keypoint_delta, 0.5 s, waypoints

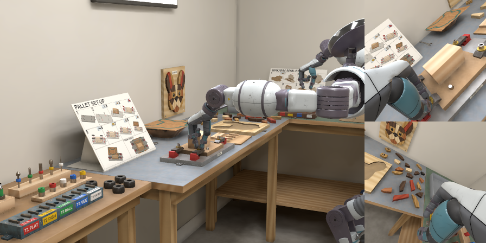R 739 331 2926, 0 100 0, -75 1 66, 14, tips 22 34 153, 23 82 155, 8 55 93. L 68 482 2057, -1 100 0, 76 1 -66, 0, tips 24 -46 152, 24 -72 155, 9 -55 79. Base. Camera 555, 0 18 98, 100 1 0

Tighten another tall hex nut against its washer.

R500500501503501496497501502t500500500i500500500m500500499 L501500500503500498496500503t499484494i503518493m500500500 B500500500
